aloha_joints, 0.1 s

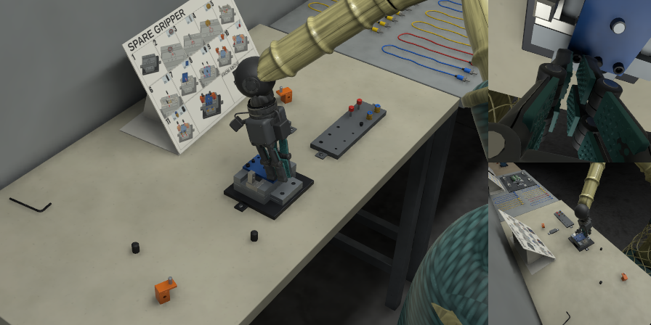R joints 134 30 22 102 -42 -65 24, 686 -289 86, -30 -2 -96, 9 -100 0, 8. Torso joints 612. Base. Camera -110 747 1164, 51 -59 -63, -75 -66 0
[2.335, 0.531, 0.392, 1.781, -0.741, -1.136, 0.418, 0.07, 0.612, 0.000, 0.000, 0.000]

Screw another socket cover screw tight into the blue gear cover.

[2.366, 0.528, 0.323, 1.788, -0.582, -1.029, 0.790, 0.00, 0.612, 0.000, 0.000, 0.000]
